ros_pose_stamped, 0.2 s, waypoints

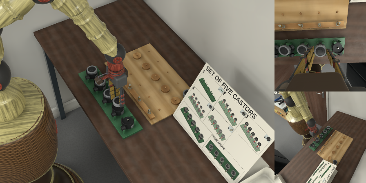R 484 33 103, 0 0 -100, 31 -95 0, 48. Base. Camera 314 -1071 1491, 14 62 -77, 97 -23 -1
pose: {position: {x: 0.4844, y: 0.0326, z: 0.1034}, orientation: {x: 0.988, y: 0.156, z: 0.002, w: 0.000}}
gripper: {position: 0.0476}
base: {forward: 0.0000, left: 0.0000, turn_left: 0.000}

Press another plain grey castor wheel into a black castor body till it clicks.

pose: {position: {x: 0.4820, y: 0.0309, z: 0.0926}, orientation: {x: 0.988, y: 0.156, z: 0.000, w: 0.000}}
gripper: {position: 0.0390}
base: {forward: 0.0002, left: 0.0000, turn_left: 0.000}
